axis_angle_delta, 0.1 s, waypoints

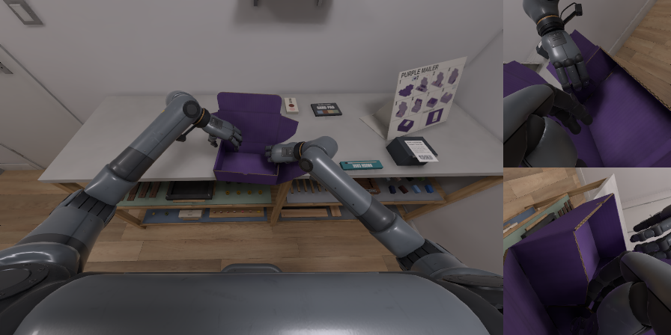R 557 -107 855, 57 1 -82, 3 100 4, 9, tips 20 35 123, 25 61 121, 6 60 118, -15 79 121. L 569 99 919, 21 -2 -98, 9 100 0, 67, tips 16 -5 123, 27 -88 125, 6 -88 125, -16 -88 121. Base. Head 0 55. Camera 122 0 1406, 57 0 -82, 0 -100 0

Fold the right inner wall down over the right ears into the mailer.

right position: 0.0 0.0 2.0; rotation: 0.23 0.96 -0.15 13.0; gripper: 4.3; thumb: -0.3 -1.8 0.0; index: 0.2 1.8 0.3; middle: 0.0 1.8 0.6; ring: -0.1 1.0 0.0
left position: 0.0 -1.5 0.0; rotation: 0.00 1.00 0.00 5.0; gripper: 6.7; thumb: 0.0 0.0 0.0; index: 0.0 0.0 0.0; middle: 0.0 0.0 0.0; ring: 0.0 -0.1 0.0
base: -0.1 0.0 0.0
head: 0.4 -0.4
